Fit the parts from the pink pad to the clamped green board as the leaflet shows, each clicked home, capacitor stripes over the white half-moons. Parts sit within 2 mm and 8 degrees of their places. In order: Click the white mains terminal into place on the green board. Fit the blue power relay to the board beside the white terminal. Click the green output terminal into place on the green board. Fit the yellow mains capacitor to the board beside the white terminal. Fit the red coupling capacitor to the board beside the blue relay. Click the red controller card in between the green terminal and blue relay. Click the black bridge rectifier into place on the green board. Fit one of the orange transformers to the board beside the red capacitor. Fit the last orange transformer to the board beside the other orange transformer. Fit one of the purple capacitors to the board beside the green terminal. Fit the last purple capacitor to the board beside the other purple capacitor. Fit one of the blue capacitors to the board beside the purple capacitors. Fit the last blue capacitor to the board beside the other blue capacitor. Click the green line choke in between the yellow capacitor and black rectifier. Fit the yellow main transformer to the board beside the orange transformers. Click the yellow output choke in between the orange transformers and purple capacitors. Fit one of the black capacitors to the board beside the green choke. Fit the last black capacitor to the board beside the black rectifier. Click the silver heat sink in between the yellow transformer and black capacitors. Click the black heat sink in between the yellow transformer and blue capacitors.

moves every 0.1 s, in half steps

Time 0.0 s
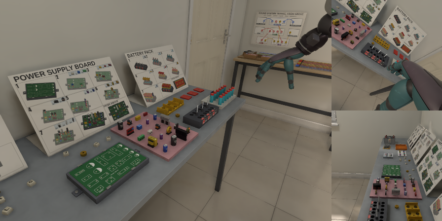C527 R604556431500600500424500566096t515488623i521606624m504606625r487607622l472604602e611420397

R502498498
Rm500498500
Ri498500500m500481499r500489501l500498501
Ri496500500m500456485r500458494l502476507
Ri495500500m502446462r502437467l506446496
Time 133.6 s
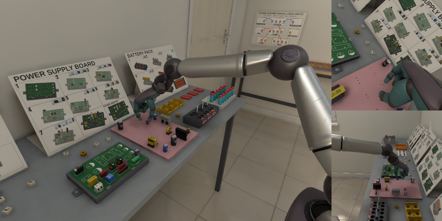C527 R480596432501600500401501516011t515528624i515565625m506544575r490541566l478539560e587531393

R512524589500470502500
R508526558500480502500
R506518530
hold
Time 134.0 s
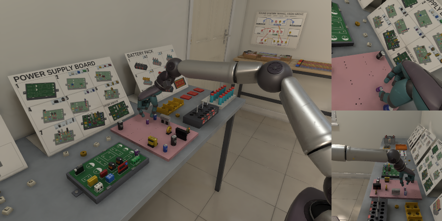C527 R482600444500600500400500503011t515528624i515565625m506544575r490541566l478539560e585542401

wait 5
R500498498
hold
hold
R500498498
hold
hold
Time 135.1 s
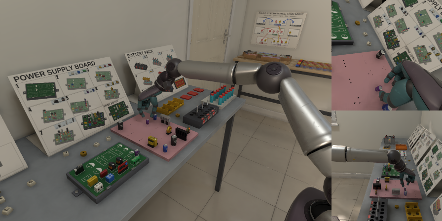C527 R482600444500600500400500502011t515528624i515565625m506544575r490541566l478539560e585542401

R502512498
R502524498
R502532498
R500532498
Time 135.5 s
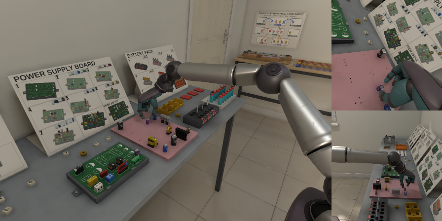C527 R481603444500600500400500503011t515528624i515565625m506544575r490541566l478539560e585543401

R502524498
hold
R502504498
Rt499504500i500495500
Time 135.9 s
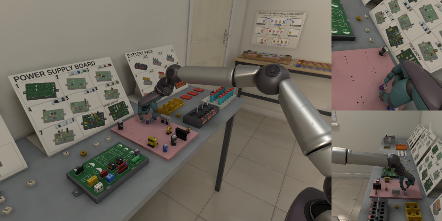C527 R482606444500600500400500502011t515528624i515565625m506544575r490541566l478539560e585544402

hold
Rt500504500i501495500
Rt500504500i500495500
Rt500504500i500495500
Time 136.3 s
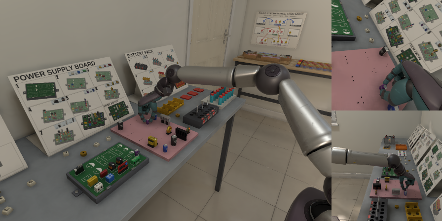C527 R481606444500600500400500502004t515533624i516559626m506544575r490541566l478539560e585544402

Rt500502500i500498500
Rt501504499i501495498m500500499
Rt501509497i502491496m500500497r500500497l501500498
R502496498t501513496i502487495
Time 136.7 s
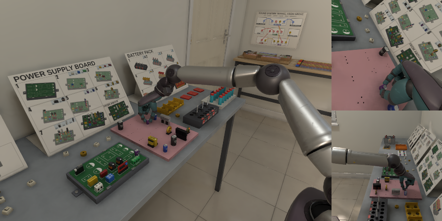C527 R481606444500600500400500502002t515534624i516557625m506544573r490541565l479539559e585544402

R499480492i502489496m500500497r500500497l501500497
R497464478i502488496m500500497r500500497
R490460442t502512496m500500497l501500497e509464481
R484464403500502502500m500500497r500500497e514446471
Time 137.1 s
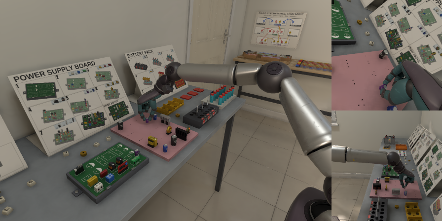C527 R481602441500600500400500502001t514534624i516557625m506544569r490540561l479539556e586541400

R478476373e514438463
R475486355m500500497r500500497l500500498
R474494349
R474498347500500502500m500500497r499501498l500501498
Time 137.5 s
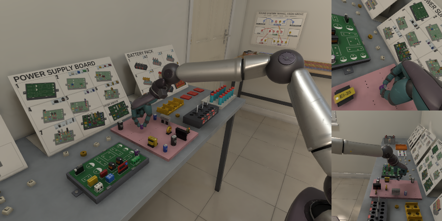C527 R477599420499600500400499503001t515535624i516557625m506544566r491540558l479539553e587531394

R474500349
R477504357498502502500m500500497l500501499
R480510381m500501498r500501499l500501499
R486514411
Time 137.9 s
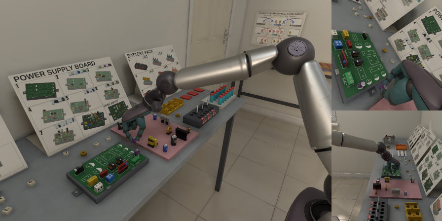C527 R473600397498600500400498504001t515535624i516557625m506545563r490541557l479541552e585522384

R493512446
Rr500501499l500501499
hold
hold
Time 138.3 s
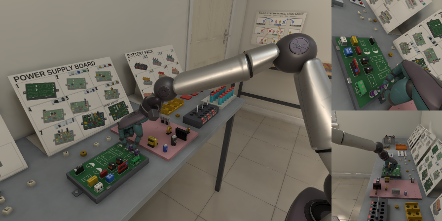C527 R472601391498600500400498504002t515535624i516557625m506545563r490542556l478542551e583520381

hold
R502502500502500500500
R500504500
hold
hold
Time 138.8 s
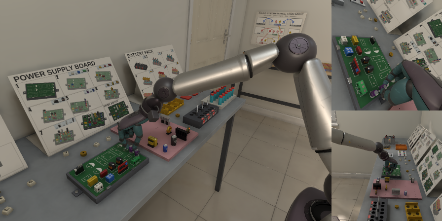C527 R471602391498600500400498504002t515535624i516557625m506545563r490542556l478542551e583520381

R502500500
hold
hold
Rt503512496
hold
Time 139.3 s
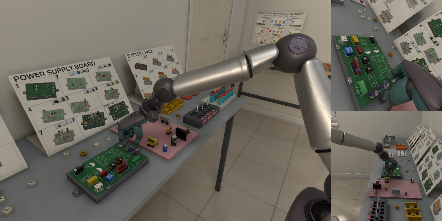C527 R471602391498600501400498504002t515535624i516557625m506545563r490542556l478542551e582520381

R504498500
hold
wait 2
R502498502
R500500502500500502500
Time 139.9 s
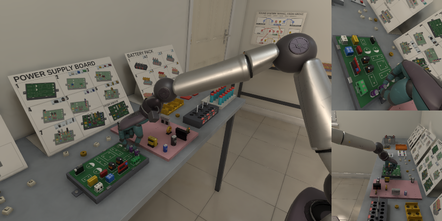C527 R472602391498600501400498504002t516535624i516557625m506545563r490542556l478542551e583520381

R500502502
R500502502
R502504502
R502504500
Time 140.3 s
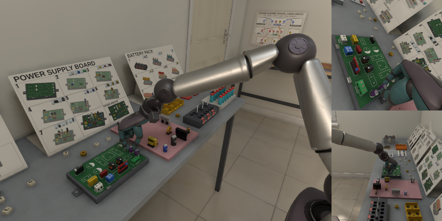C527 R471603391497600501400497504002t516534624i516557625m506545563r490542556l478542551e583520382

hold
hold
hold
Rt501506498i501494498
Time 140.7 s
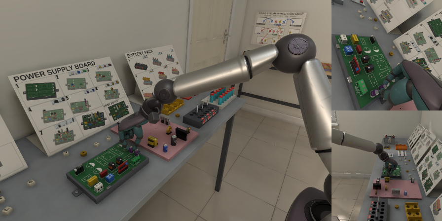C527 R471603391497600501400497504002t516534624i516557625m506545563r490542556l478542551e583520382

Rt500499500i500499500
Rt500498500i500502500
Rt500497500i499504500
hold
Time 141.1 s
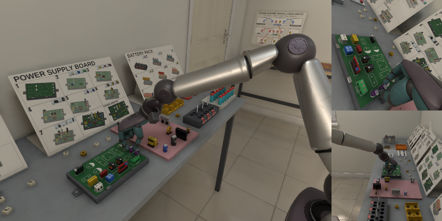C527 R471603391497600501400497504006t516531624i516560625m506545563r490542556l478542551e583520382

Ri499503500m500500501
R502498500i500502500m500501504r500498503l500499501
Ri500502500m500499507r500498506l501498505
R502490500m500497506r500499505l501497505
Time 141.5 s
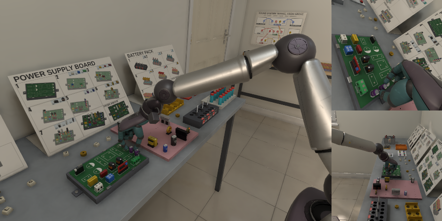C527 R471603391497600501400497504008t516531624i516563625m506544568r490540560l478540554e583520382

R502474500t499500500m500499506r500500503l501499505
R502468500t499504500i500495500m500500505r500500505l500499505
R502474498l500500504
R502486498i500495500
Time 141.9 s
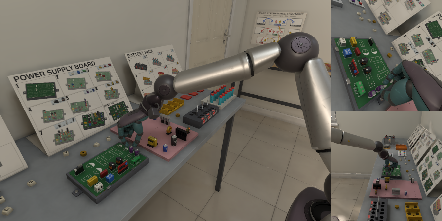C527 R471600391497600501400497505002t515534624i516559626m506544574r490540565l479539559e583519381

Rt500503500i500495500
Rt500503500i500495500
Rt500503501i501494500
Rt500503500i501495499
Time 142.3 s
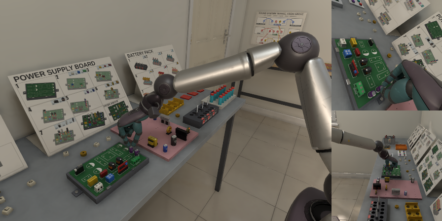C527 R471599391497600501400497504000t515537625i516553626m506544574r490540566l479539560e584519381

Rt500504500
Rt500505500
Rt500505500i500499500
Rt501504498i501496499l500500499
Rt501505498i501494498m500500497r500500498l500500498
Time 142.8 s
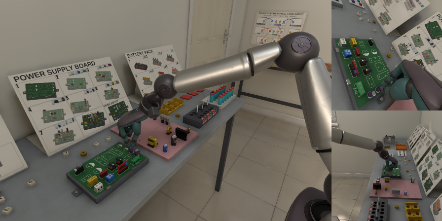C527 R471599391497600501400497504000t515541625i517552626m506544574r490540566l479539560e584519381

Ri501494498r500500497l501500497
Rm500500497r500500497
Rm500500497r500500497l500501498
R502502500r500501498l500501498
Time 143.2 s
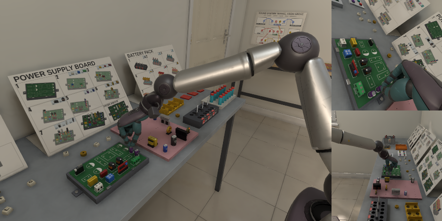C527 R471599391497600501400497504000t515540624i517551625m506544570r490541562l479540556e584519381

R502506500m500500498
R504512500
R504512500t500504499
R504512500
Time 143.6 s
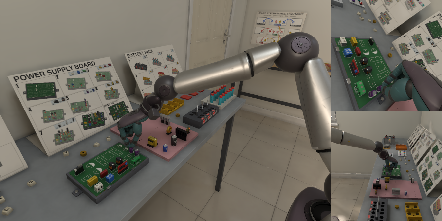C527 R471600391497600501400497504000t515540624i517551625m506544568r490541561l479540555e583519381

R504514500t501508497i501491497
R504516500t501513495i502486495m500500498r499501498l500501498
Rm500500497r499500497
Rm500500497r500501497l500501498
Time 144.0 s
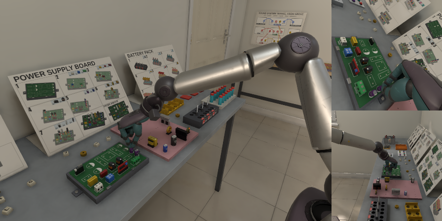C527 R472601391497600501400497504000t514541624i517550625m507544566r490542559l478541553e583520381

Rt502514496m500500497r500501497l500501498
Rt502512496i502490496m500501498
Rt502511497i502491497l500500499
Rt501505499i500497499m500500502r500499502l501499501
R504508500t501504500i500498500m500499505r500499504l501498504
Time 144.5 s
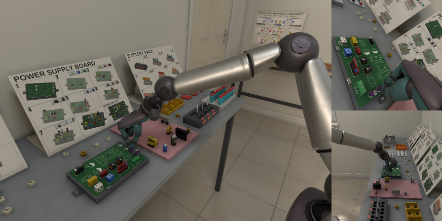C527 R472601391497600501400497504000t514541624i517550625m506545564r490542557l478541552e583520381

R504500500t501507498i500495498m500499506r500499505l501498504
R506488500500502500500t501505499i500496499l501499503e506498500
R508476499500506500500t501497499i499503500m500500504r500499503l500500502
R516470501500516500500t501488500i499512500m500500504r500499503l500500503
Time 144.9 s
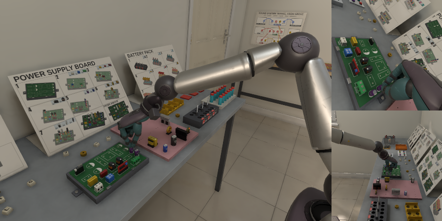C527 R472600391497600501400497505000t514541625i516553626m506543570r490541562l479540556e584519381

R528472502500528500500t501486500i499514500m500500504r500499503l500499503
R540480505500538500500r500500502l500500502
R547488507498544500500i499505500l500500501
R551492509498548498500r500500501
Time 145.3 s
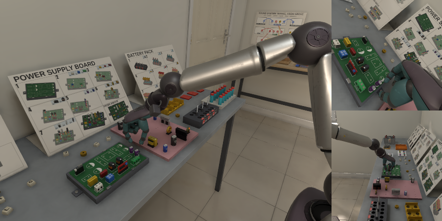C527 R477596392498600501403498523012t515527625i515566626m507543574r490540565l479539559e587512372

R551496509498548498500
R553496509500550498500
R553496509500550500500
R553496509500550500500
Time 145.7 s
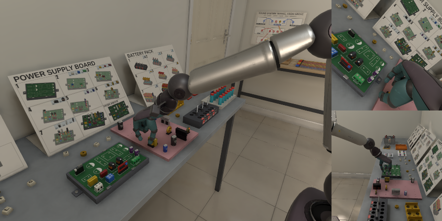C527 R485596393499600500412499548013t515527625i515566626m507544574r490540566l479539559e587505359

R553498509500550500500
R553500509500548498500
R553500509500548498500
R551500509500548500500
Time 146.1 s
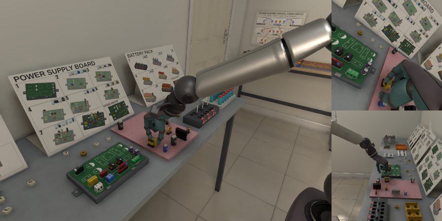C527 R493596394499600500428499570013t515527625i515566626m507544574r490540566l479539559e588502349

R551504509500550500500
R545508507500544500500
R536516506500534498500
R526516504500524498500
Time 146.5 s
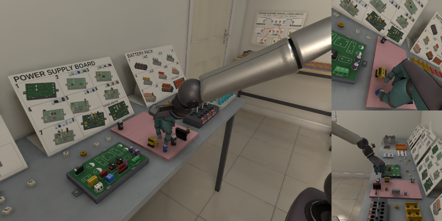C527 R500597396499600500447500585013t515527625i515566626m507544574r490540566l479539559e588501344

hold
R508506501500506500500
hold
hold
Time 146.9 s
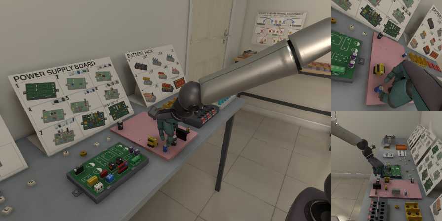C527 R502599396500600500452500588013t515527625i515566626m507544574r490540566l479539559e587501344

R502498500
hold
R502504500
R502516500
R502528500
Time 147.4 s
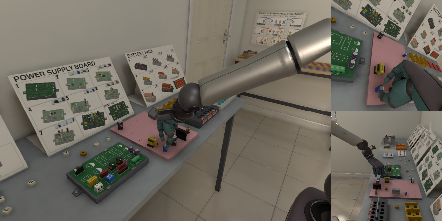C527 R501600396500600500452500588013t515527625i515566626m507544574r490540566l479539559e587501344

R504532500
R504528500
hold
hold
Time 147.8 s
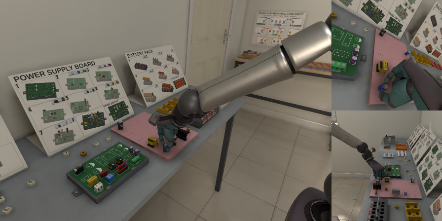C527 R502605396500600500452500588013t515527625i515566626m507544574r490540566l479539559e585502345

hold
R502500500t500506500i501494500
hold
Rt500506500i501493500
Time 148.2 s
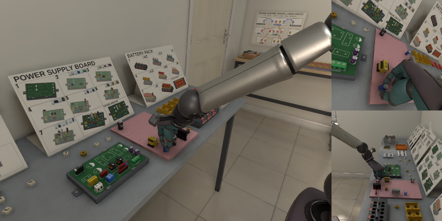C527 R502605396500600500452500588006t515532625i516561626m507544574r490540566l479539559e585502345

Rt500505500i501494500
Rt500503499i500496499
Rt501507497i501492497m500500498r500500499l500500499
Rt501512496i502488495m500500497r500500497l501500497
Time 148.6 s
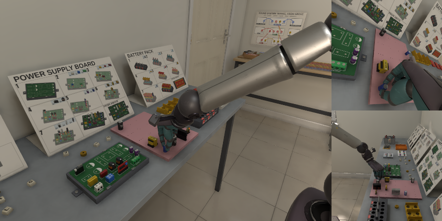C527 R502605396500600500452500588004t515532624i516559626m507544573r490540565l478539559e585502345

Rt501514495i502488495m500500497
R502488500t501514496i502488496m500500497r500500497l501501497
R500466500t501512497i501490497m500500497r500500497
R478446499500502500500t501507498i501493498m500500497r500500497l500500498
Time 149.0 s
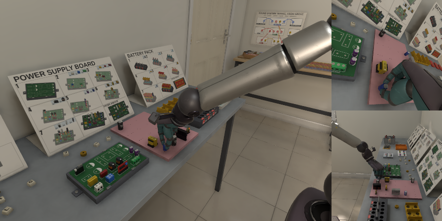C527 R501602396500600500452500588003t515534624i516560626m507544569r490540561l479540555e585502345

R444432498t501505499i501494498m500500497r500500497l500500498e491506513
R406440496502502500500m500500497r500501498e460518527
R377458496l500501499
R361482495502502502500r500502499
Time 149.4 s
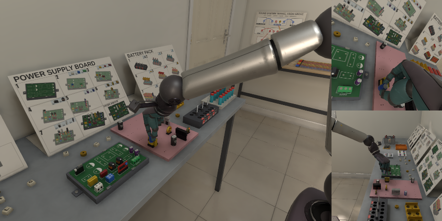C527 R486594396500600501453499588004t515532625i516559625m507544566r490541559l479541553e581504348

R357504493
R377524494t501507498
R412540496502502502500t501509498i500493498m500501499
R450540497t501510497i501491497m500501498r499501499l500501499
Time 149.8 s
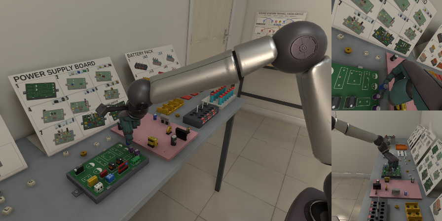C527 R468598395500600501454499589004t515533624i516559625m507545566r490542558l479541553e565512353

R476528500t501511497i501490497m500501498r499501498l500501498
Rt501506498i501493498
Ri501494498l500499500
R502500500500500502500m500499501r500500501
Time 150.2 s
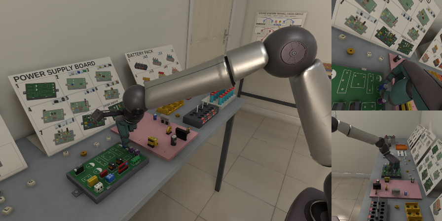C527 R466600395499600502454498589005t515533624i516559625m507545564r490543557l478541552e562515353

Rl501499501
Rr500499501l501500501
hold
R502500500
R504502500498500498500
hold
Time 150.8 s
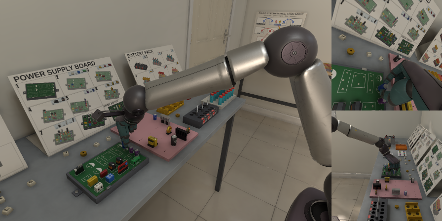C527 R466601394499600502454498589004t515533624i516559625m507544565r490542558l479541553e562515353

hold
hold
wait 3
R504500502498500500500
R504502502
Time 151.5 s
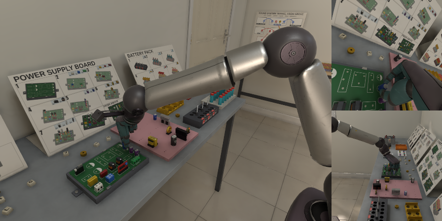C527 R466601394500600501454499589004t515533624i516559625m507544565r490542558l479541553e562515353

R504504502
R502504502
R502504500
R502504500
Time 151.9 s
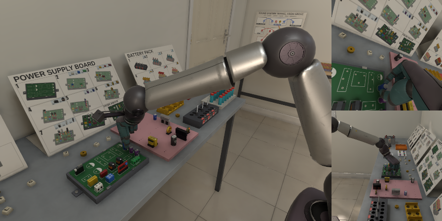C527 R466602395500600500454500589004t515533624i516559625m507544565r490542558l479541553e561515354

hold
hold
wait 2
Rt500503499i500497499
Rt500499500i500499500
